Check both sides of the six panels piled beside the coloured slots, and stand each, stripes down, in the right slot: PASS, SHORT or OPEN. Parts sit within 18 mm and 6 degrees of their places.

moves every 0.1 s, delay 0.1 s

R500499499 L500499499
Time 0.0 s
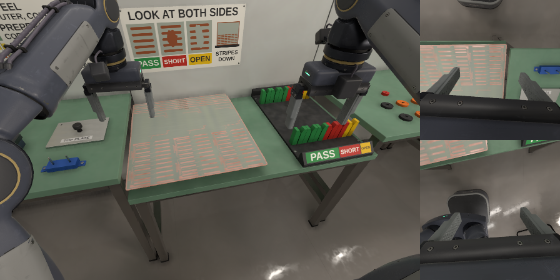C542 R559568338500600500599500513110e576538267 L450575353500600500401500487110e437543281 E493542

E494505
E481515
E471523
E473521
hold
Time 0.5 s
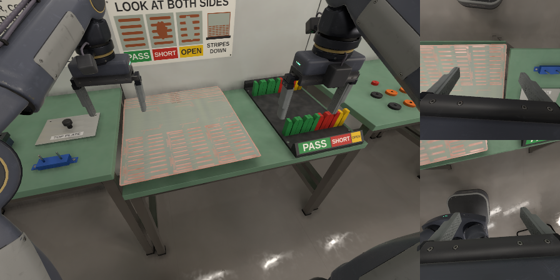C545 R551567343500600500598500521110e573537273 L441574349500600500402500479110e433542276 E489545

hold
hold
hold
hold
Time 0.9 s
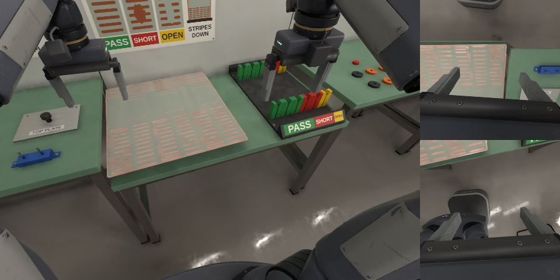C547 R546566345500600500597500525110e571536276 L436573347500600500403500475110e431541274 E486547

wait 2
B499497502
B498490505
B496481510
R502500499 B494472514
B492463519
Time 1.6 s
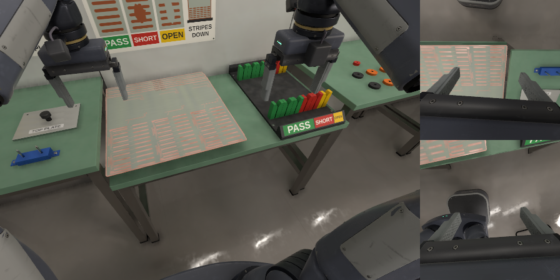C547 R546566345500600500597500525110e571536276 L436573347500600500403500475110e432541274 E486547

B491455523
B490449526
B489443529
B489437532
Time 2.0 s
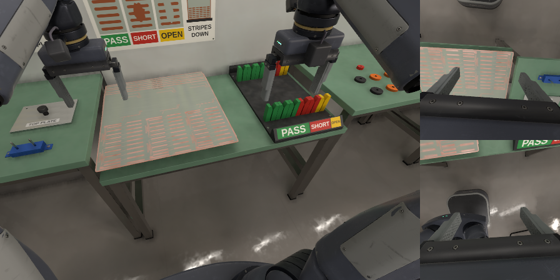C547 R546566345500600500597500525110e571536276 L436573347500600500403500475110e432541274 E486547

B488435534
B487431536
B487430536
B487428537
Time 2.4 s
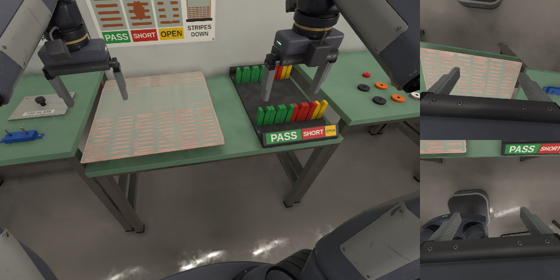C547 R546566345500600500597500525110e571536276 L436573347500600500403500475110e431541274 E486547

B487429537
B487429537
B488433534
L499500499 B488437532
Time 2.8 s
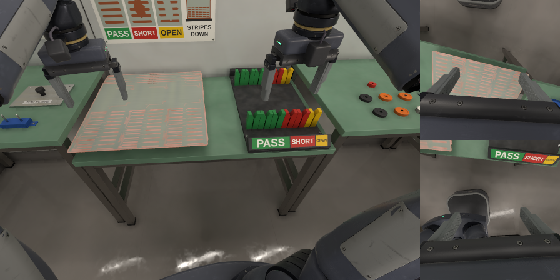C547 R546566345500600500597500525110e570536276 L436573347500600500403500475110e431541274 E486547

B488442530
B489447528
B491453525
B493461520
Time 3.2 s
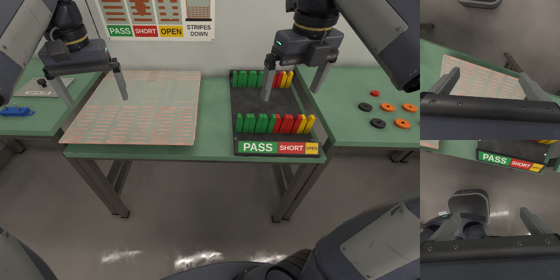C547 R546566345500600500597500525110e572536277 L436573347500600500403500475110e433541274 E486547

B494469515
B495478511
B497486508
hold
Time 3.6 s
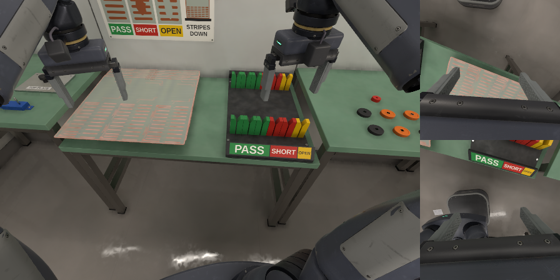C547 R546566345500600500597500525110e570536276 L436573347500600500403500475110e431541274 E486547

hold
hold
hold
hold
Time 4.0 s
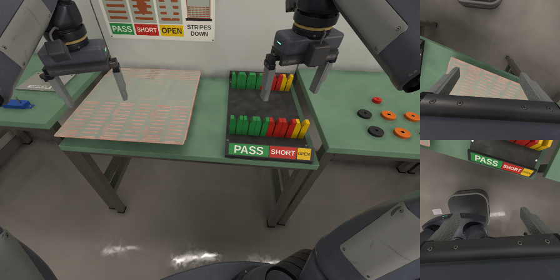C547 R546566345500600500597500525110e571536276 L436573347500600500403500475110e431541274 E486547

hold
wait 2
R500497499 L500497499
R500493499e500494501 L500493499e500494501
R500489499e500488500 L500489499e500488500
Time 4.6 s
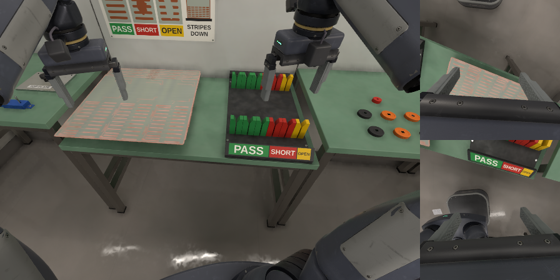C547 R546566345500600500597500525110e571536276 L436573347500600500403500475110e431541274 E486547

R500485499e500483500 L500485499e500483500
R499481499e500482500 L500482499e500482500
R500477499e499479501 L500477499e500480501
R500475499e499479502 L500474499e501480502
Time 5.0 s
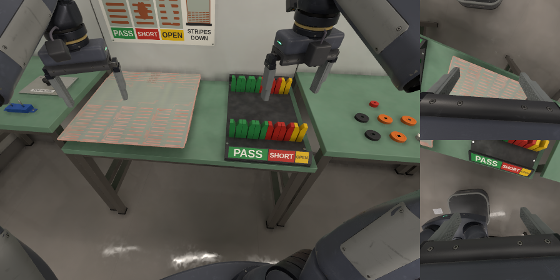C547 R546566345500600500597500525110e571536276 L436573347500600500403500475110e432541274 E486547

R500472499e499479503 L500473499e501480503
R500475499e499479502 L500476499e501480502
R499479498e499479500 L499479499e500479501
R499479498e500478500 L499479499e500479500
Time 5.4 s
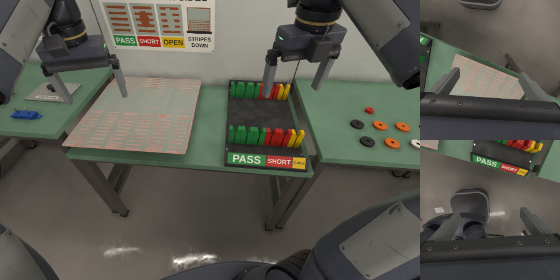C547 R546564345500600500597500525110e570535277 L436571347500600500403500475110e432540275 E486547

R500478499e500478501 L500478498e500479500
R500478499e500479501 L500477498e500479501
R500479499e500479501 L500478499e500479501
R500478499e500479500 L500479499e500479501
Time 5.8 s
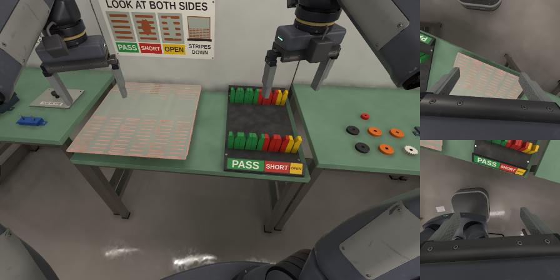C547 R546565345500600500597500525110e570535277 L436571347500600500403500475110e432540275 E486547

R500478499e499479500 L500479499e500479500
R500478498e499479501 L500478499e500479501
R500478498e500479501 L500478499e500479501
R500478499e500478500 L500479499e500479500
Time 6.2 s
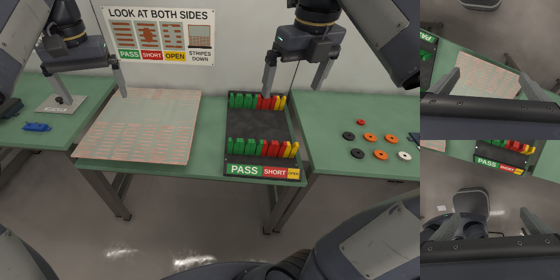C547 R546564345500600500597500525110e570536277 L436571347500600500403500475110e432542275 E486547

R500478499e499479501 L499478499e500479501
R499478499e500478501 L499478498e500479501
R500480499e500479500 L500480498e500479500
R500478499e500479501 L500478499e500479501
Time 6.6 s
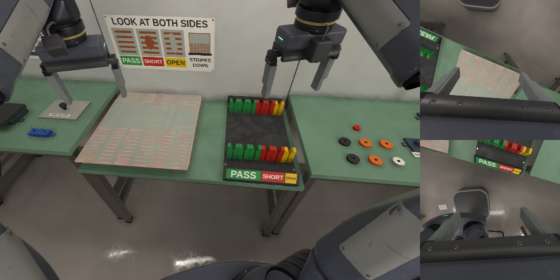C547 R546564345500600500597500525110e570536277 L436571347500600500403500475110e432542275 E486547

R500478498e500478500 L500478499e500479501
R500479499e500479500 L500478499e500479501
R499478499e499479501 L500478499e500479501
R500478499e499479501 L500478498e500479501
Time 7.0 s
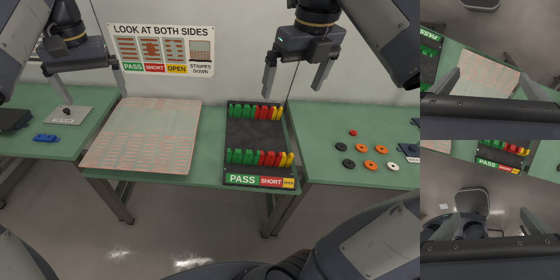C547 R546565345500600500597500525110e570536277 L436572347500600500403500475110e432542274 E486547

R500478498e500479500 L500479498e500479500
R500477498e500478501 L500477499e500478501
R500478498e500478501 L500478499e500478501
R500478499e499478501 L500478499e500479501
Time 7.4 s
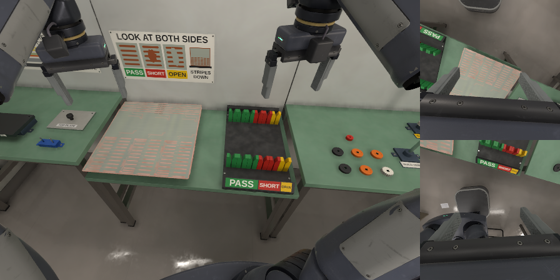C547 R546564345500600500597500525110e570536277 L436571347500600500403500475110e432542274 E486547

R499478499e499479501 L500478498e500479501
R499478499e500479501 L499478498e501479501
R500479499e500479500 L499479499e500479500
R500481498e500478499 L500482499e499478499
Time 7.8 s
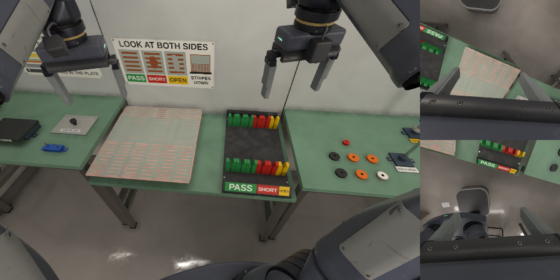C547 R546565345500600500597500525110e570535277 L436571347500600500403500475110e432540274 E486547

R500486498e501480498 L500486498e498480498
R500490499e501486499 L500489498e499486499
R500493499e500493501 L500493499e500493501
hold
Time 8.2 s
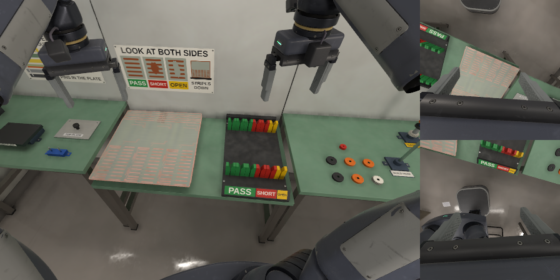C547 R546567345500600500597500525110e571536276 L436573347500600500403500475110e431541274 E486547

hold
hold
hold
R500504499498499501500 L496506502502504500460
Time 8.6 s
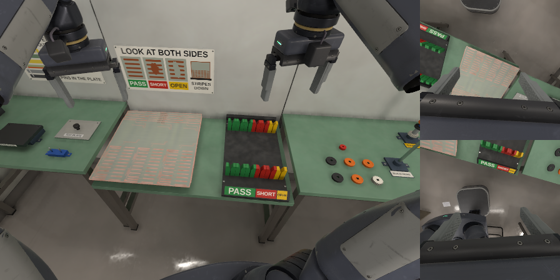C547 R546566345500600500597500525110e571536276 L436573347500600500403500475110e431541274 E486547

R500511500496498501500 L493513506504508501460
R500517501494496502500 L489521509505512502460
R500521501492495503500 L488526510507516502460
R501525501490495504500 L488529510508518502460
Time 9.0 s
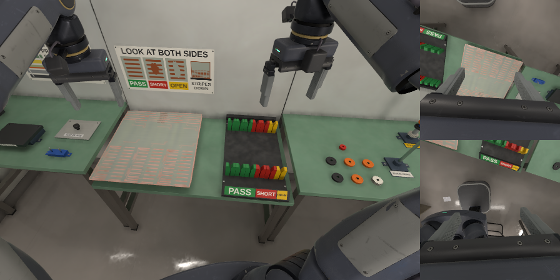C547 R546572345498600493596504529110e570536278 L433580350498600505401499488085e429541272 E486547

R501528501489495505500 L489528508508518503460
R502529500490495507500 L490528506507518503467
R503530499490496508500 L491528505508518504500
R503528497490496508500 L493526503508518504500
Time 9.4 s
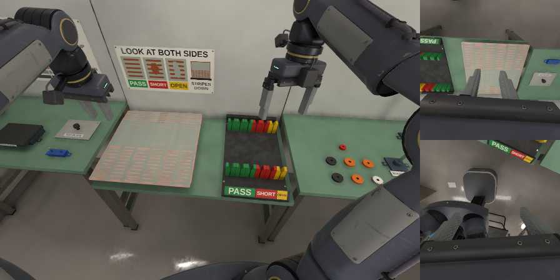C547 R547586346489596475592519534110e569537284 L428594354497598518402494518030e424540265 E486547

R503527496490496508500 L495524501507518504500
R503527496491497509500 L496524499507518504500
R503527495491498510500 L497524498508519505500
R503525494491499511500 L498523498508518505500
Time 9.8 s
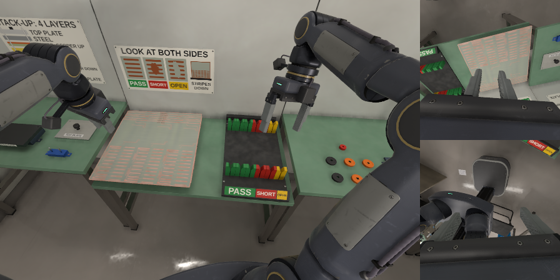C547 R548597345479590461587536534110e569539290 L426605355497596529411484542030e421539260 E486547

R503524494492499511500 L499524498507518505500
R503524494493499511500 L499525498507518506500
R503524493493500512500 L499526499507518506500
R503522493494501512500 L499526500507518506500
